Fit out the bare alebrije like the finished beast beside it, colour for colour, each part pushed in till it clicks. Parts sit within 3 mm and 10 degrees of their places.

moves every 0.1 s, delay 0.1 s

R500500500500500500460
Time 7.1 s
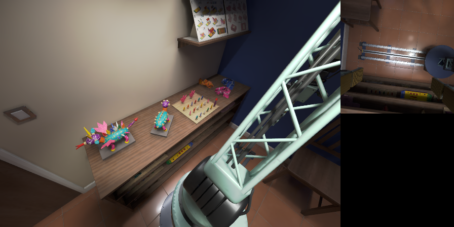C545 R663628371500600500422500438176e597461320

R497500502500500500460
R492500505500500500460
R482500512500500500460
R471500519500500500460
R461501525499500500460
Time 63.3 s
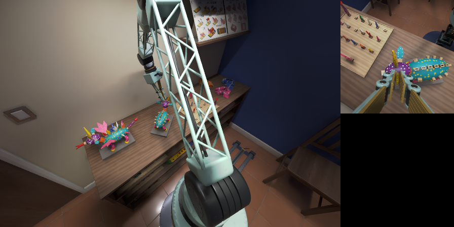C545 R484651451533593486449506414011e489492382

R500500500500500500500
hold
hold
hold
R497493501
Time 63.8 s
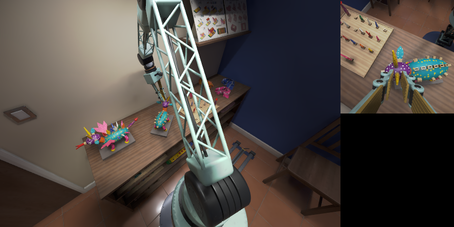C545 R484651451533593486449505414023e489492382

R494485503
R491475504
R489470504
R491471504500499500500
R494476506500497500503
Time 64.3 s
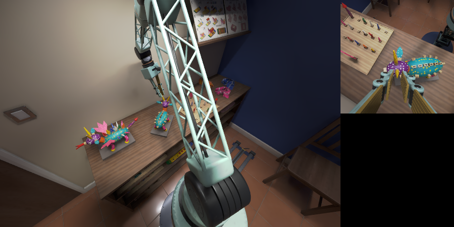C545 R480639453533593487450505414023e489489379

R503481511500492501500
R511484516499488501500
R523491521499485501500
R530499525499483501500
R535506527500481502500
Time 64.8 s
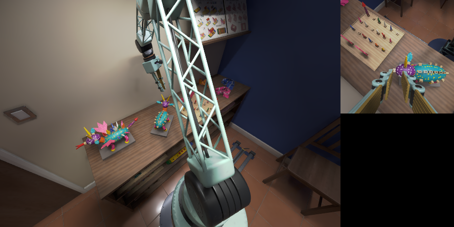C545 R486631461533594492467503406026e492485376

R539511528500481502500
R541516529500481501500
R541519530500481501500
R541521531501481501500
R541522531502482501500
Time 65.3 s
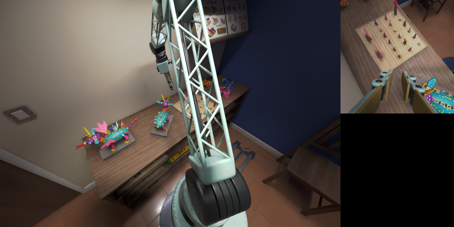C545 R507639476531595500501500400026e503488382

R540523531502483501500
R539524531502483502500
R537526532503483502500
R536527533504484501500
R535528533504485500500
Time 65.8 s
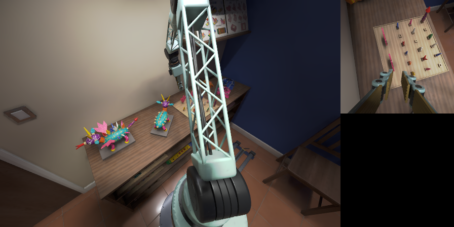C545 R527651493526596510532501405026e516495392

R535528533504486500500
R536529532504487500500
R535530530504488500500
R529534525502488499500
R521538518501489499500
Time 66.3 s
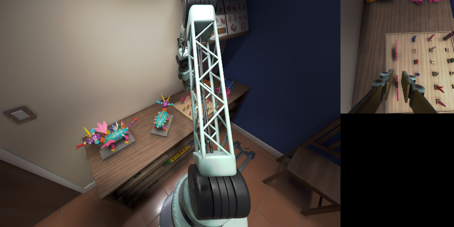C545 R545666509522596518553504415026e528507403

R510542510499492499500
R502542502499494500500
R495538498498495500500
R495530496499496500500
R498517500500498500500
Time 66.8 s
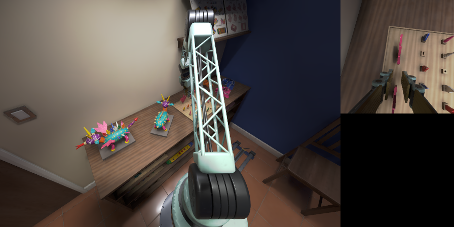C545 R548687512520597517564500423026e532522413

R502508501500499500500
R502501502
hold
hold
R500500500
R501501501
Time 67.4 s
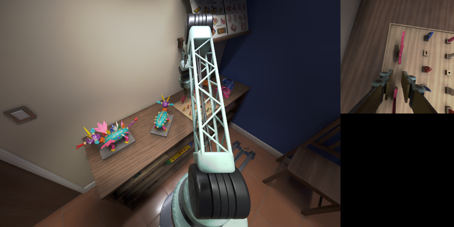C545 R549690512520597517565500424026e533525414

R504502504
R509504508
R517508514
R524512520
R526514522
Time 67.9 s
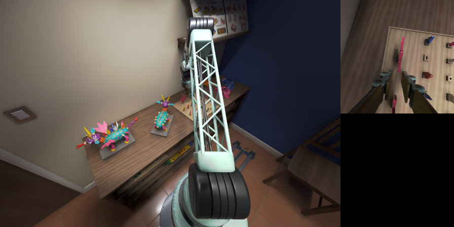C545 R554692517520597516565499424026e535529416

R523511520
R516507514
R510505508
R504502504
hold
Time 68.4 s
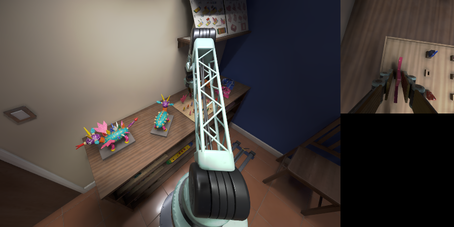C545 R563697524519597516565500424026e542539421

R500499500
R500500499501500500474
R500500500
R500500500500500500500
hold
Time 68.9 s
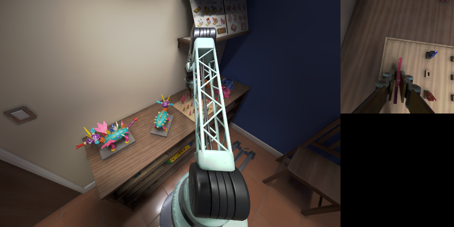C545 R563697524519597517565500424006e542538421

hold
hold
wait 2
R500496501
R500491500
R500484498500501500500
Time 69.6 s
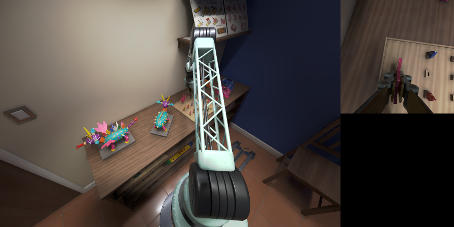C545 R563696524520597517565500424005e542538420

R499482495501503499500
R497480484502507498500
R494478472502511498500
R492475461500515499500
R491477456497517501500
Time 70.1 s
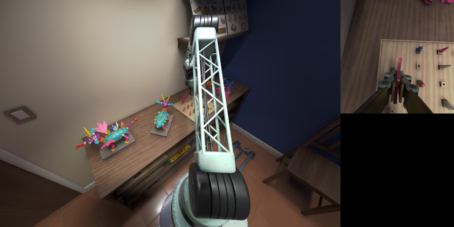C545 R561686516523595519556503417005e539527415

R489481455494518503500
R487485456492518505500
R485489459491518506500
R484492461491518507500
R483493463491517507500
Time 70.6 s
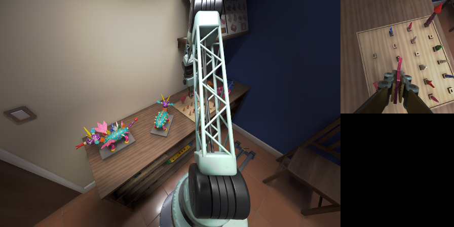C545 R555677493521598505527499404005e536512406

R483494464491517507500
R483496467491517507500
R484496467491517508500
R484497468491517508500
R484497470491517508500
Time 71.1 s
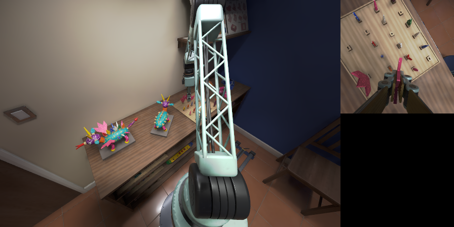C545 R546674475508599488497488401005e536507403

R484497471491517507500
R484497472491517507500
R485497473491516507500
R486497475490516508500
R487497476490516508500
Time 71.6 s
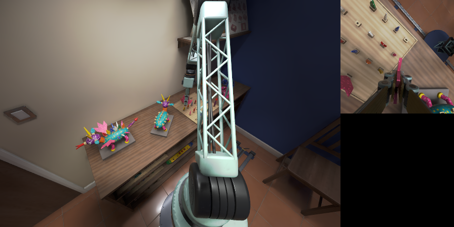C545 R538672460492596475470474408005e540504401

R487496477490516508500
R487496478490516507500
R488495479490516507500
R487496480490516508500
R487496480490516508500
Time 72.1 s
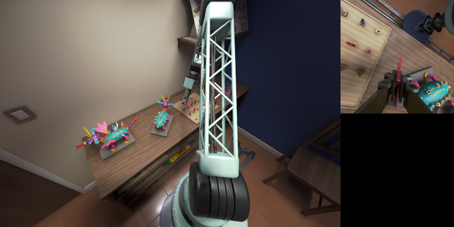C545 R531670448473590465449456426005e545505401

R488496480490516508500
R488496480490515508500
R488496481490515507500
R487497482489516507500
R487497482489516507500
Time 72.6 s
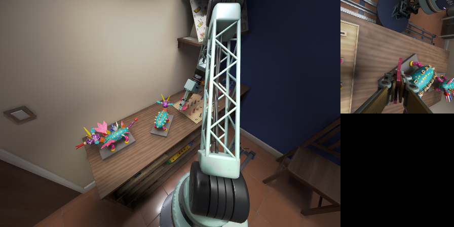C545 R524668438453580461437439451005e553506401

R487498483490516508500
R486498484490515508500
R485499486490515507500
R484500489490515507500
R483501492490516507500
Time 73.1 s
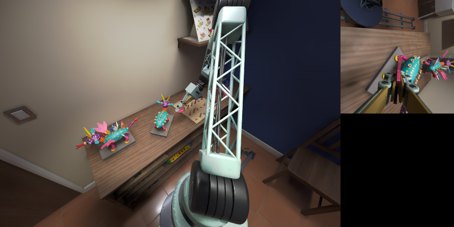C545 R517667429435567464435426481005e560508401

R481503494490516507500
R481504496490515506500
R484504498492513505500
R487504500494510504500
R490505501496507503500
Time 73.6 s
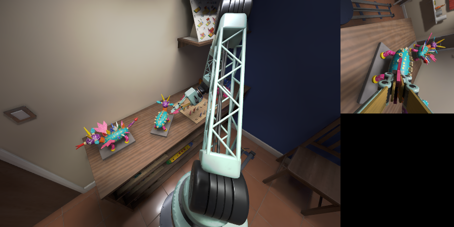C545 R507668426421555473441420510005e564513404

R493505501497504502500
R496502500
hold
R500500500
hold
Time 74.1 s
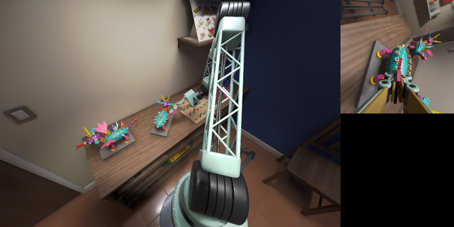C545 R505670426418552475444419516005e564516406

hold
hold
R499500500
R498501500
R498502500
R498502500
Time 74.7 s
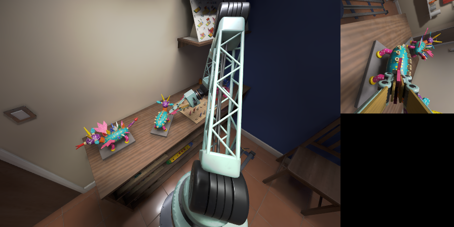C545 R504670426418552475444419516005e564516406

R498501500
R498501500
R498501500
hold
hold
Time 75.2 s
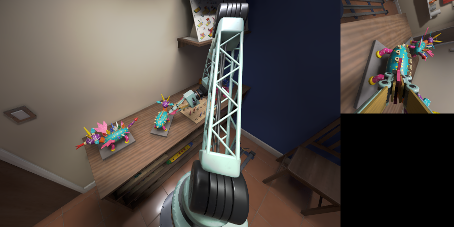C545 R503671426418552475444419516005e563517406

hold
R498501500
R496503500
R495504500
R495503500
R496502500
hold
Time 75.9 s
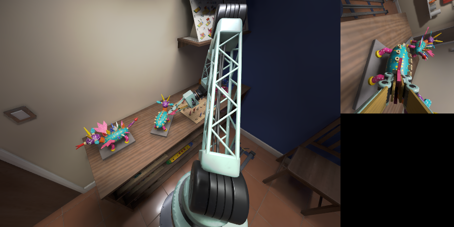C545 R502672426418552475444419516005e562518407

hold
R499501500
R501499500
R502499500
hold
hold
R500500500
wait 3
R501500500500500500510
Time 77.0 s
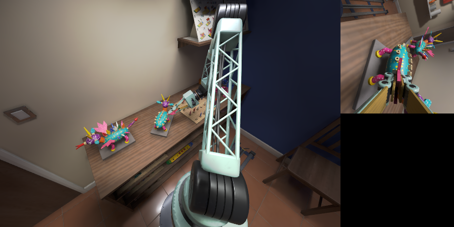C545 R502672426418552475444419516005e563517407

hold
hold
hold
hold
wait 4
R506496502
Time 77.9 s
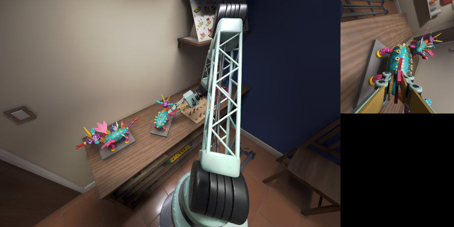C545 R502672426418552475444419516016e563518407

R513491504
R524484507
R532480509
R535478510
R531481510
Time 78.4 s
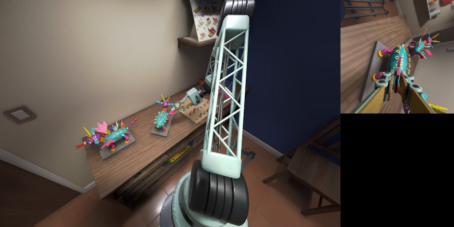C545 R512666429418552475444419516016e568514403

R523487511498500499500
R516492513495500497510
R512497524491501494500
R512501536487502492500
R513504546485503491500
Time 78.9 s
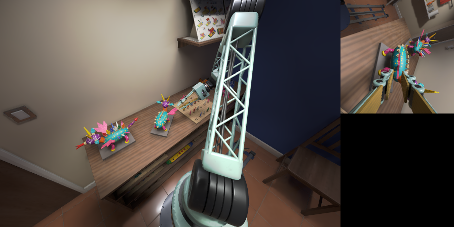C545 R524659437420554472440423522026e573513401

R513505550484504491500
R512505552484505490500
R511506553485505490500
R510506552486505490500
R510506549486505490500
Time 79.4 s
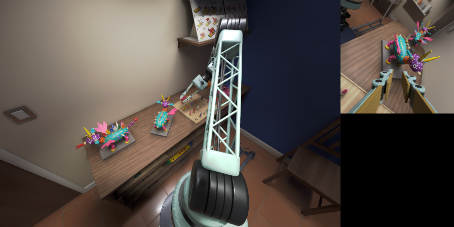C545 R531661463429558460429446545026e570531413

R509506544488505491500
R507506540489506492500
R506505537490506493500
R506505534491506492500
R505505532492506491500
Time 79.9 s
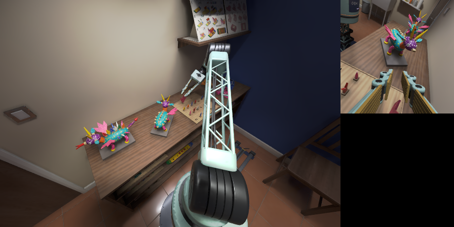C545 R536663486437560451425472560026e567559425

R502505529493507490500
R500508527495510488500
R500510521497510488500
R500510515499509490500
R499511510500507493500
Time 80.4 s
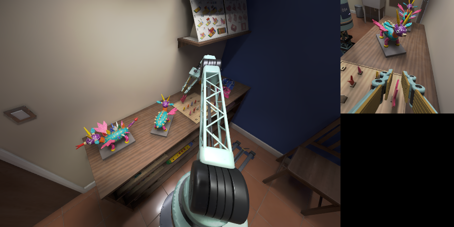C545 R538665500444567451431495572026e564579430

R500509505500504496500
R500506502
R500504501
hold
hold
